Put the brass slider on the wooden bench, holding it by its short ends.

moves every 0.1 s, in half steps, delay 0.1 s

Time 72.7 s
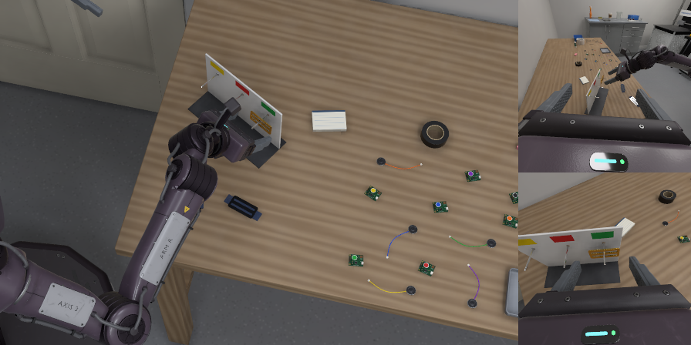C563 R506889475552565555573500432083e446866364 L440834518582531451448502414110e318846532

R512516511
R508510508
R507506504
R503502503
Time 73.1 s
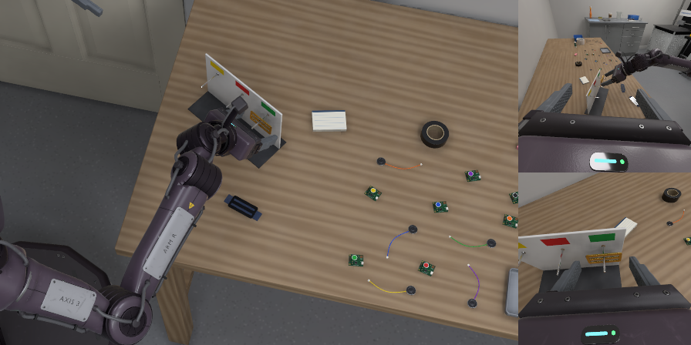C563 R508893478552565555573500432083e447866366 L440834518582530451448502414110e318846532

R500502500
hold
hold
R499498498500500500460
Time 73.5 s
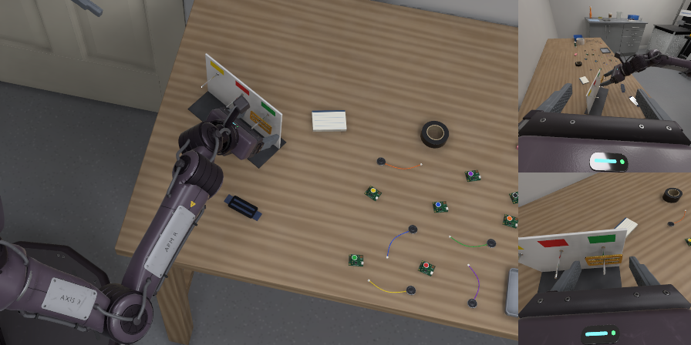C563 R509893478552565555573500432083e447866366 L440834518582530451448502414110e318846532

R499498498500500500460
R499496498502500500460
hold
R499498496500500500460
R499500498500500500460
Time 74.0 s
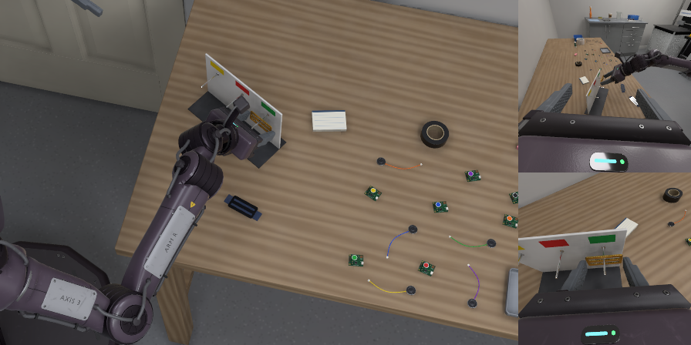C563 R509893478551565556573500432059e447866366 L440834518582530451448502414110e318846532

R500500498500500500490
R499500498500500500490
R499500498500500500490
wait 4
R499498496
R497498495
R492496490
R487496485
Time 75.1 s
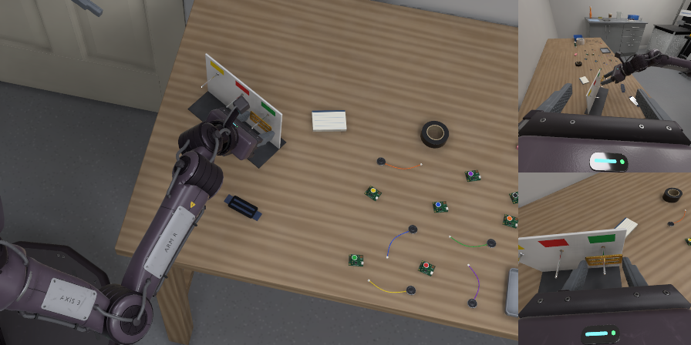C563 R508893478551565556573500432059e446866365 L440834518582530451448502414110e318846532

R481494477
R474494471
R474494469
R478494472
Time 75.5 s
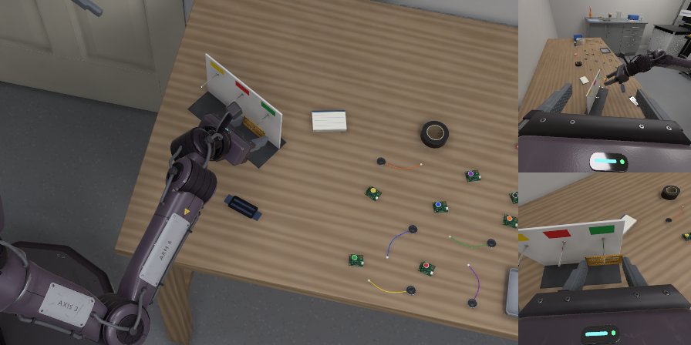C563 R504892473552565556573500432059e444867359 L440834518582530451448502414110e318846532

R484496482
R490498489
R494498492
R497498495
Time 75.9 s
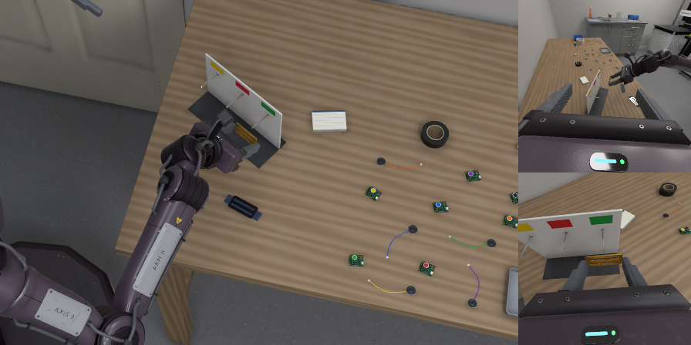C563 R501892470551565556573500432059e443867356 L440834518582530451448502414110e318846532

hold
hold
hold
Re515488497
Re531470491
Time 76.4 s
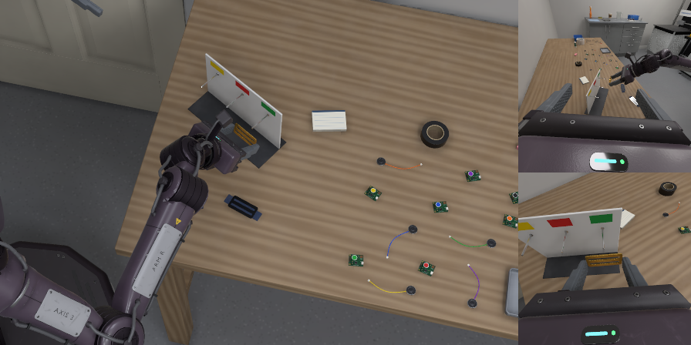C563 R501892470551565556573500432059e445866356 L440834518582530451448502414110e318846532

Re538458488
Re537456490
Re534456494
R499500498502502500500e528462494
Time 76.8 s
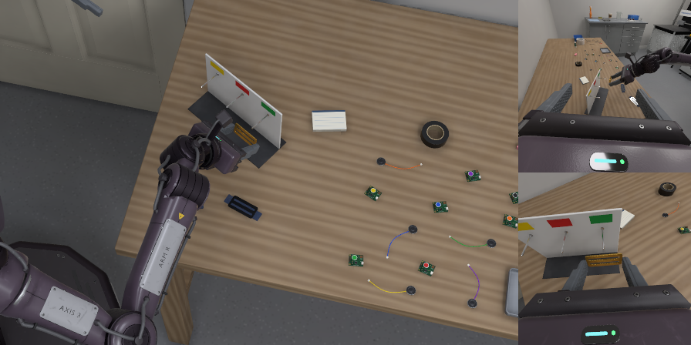C563 R501892470552565556573500432059e452857353 L440834518582531451448502414110e318846532

R495500497507506506500e513482497
R489502493511512515500
R481504493523522526500
R475506492533532536500
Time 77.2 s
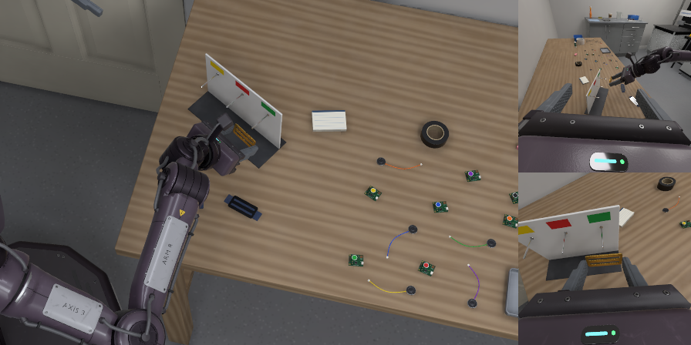C563 R499892469551565556567511427059e452857351 L440834518582530451448502414110e318846532

R473510492538542548500
R471512491541546555500
R473514492540548557500
R475514492538550558500
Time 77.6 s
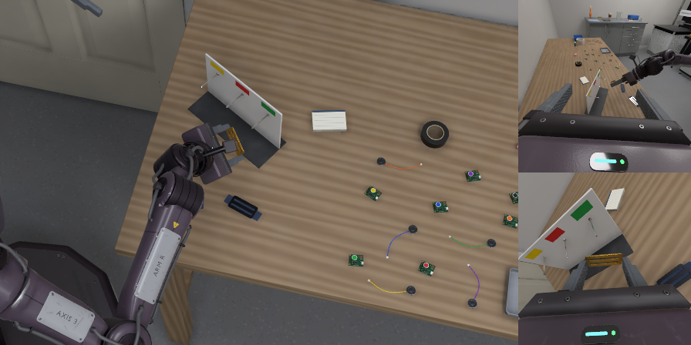C563 R493895468545566560530553420059e444866350 L440834518582530451448502414110e318846532

R477514493535550560500
R481516493535550560500
R485518494531552561500
R487520495527552562500e452538540
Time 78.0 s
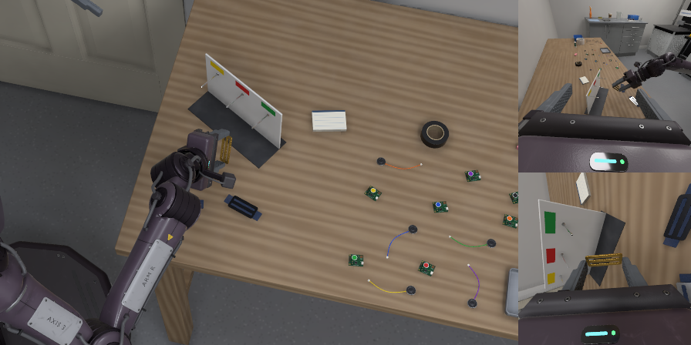C563 R489899467538568563472573438059e434874353 L440834518582530451448502414110e318846532

R489522495524554563500
R491524496520554564500
R495526495516556563500
R499528496512558562500
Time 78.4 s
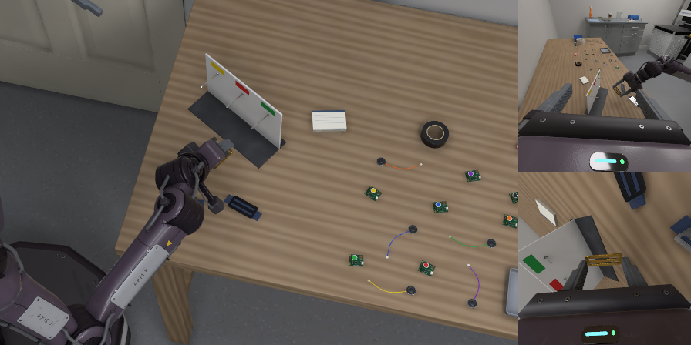C563 R487904466529573561420554473059e424881365 L440834518582530451448502414110e318846532

R501532496509558560500
R501532496503556556500
R501530496499548547500
R500526498498538534500
